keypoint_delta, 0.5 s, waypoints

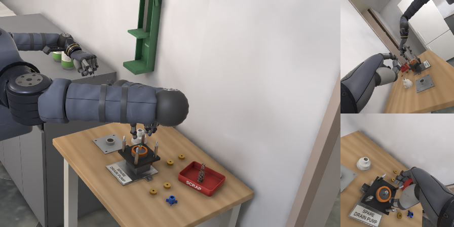R 0 800 1233, 0 100 1, 79 0 61, 40, tips 15 19 125, 24 74 125, 6 74 125, -10 41 66, -21 39 59. L -231 759 1515, 43 77 -47, -52 64 57, 0, tips 32 -78 95, 29 -109 121, 6 -40 64, -10 -38 59, -22 -37 55. Camera 958, 6 50 86, 99 -12 0

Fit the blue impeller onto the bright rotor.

R560479421501499518497500482t500506500i500495500m500496500r500500499l500500500 L500499500500500499500500499t500499499i500499501m500500500r500500500l500500500
